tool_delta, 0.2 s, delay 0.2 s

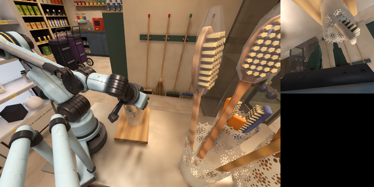R 3 300 344, 28 76 59, -85 -9 51, 32. Camera 482, 0 59 81, 100 0 0

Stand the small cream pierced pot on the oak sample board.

R469504440500500500500
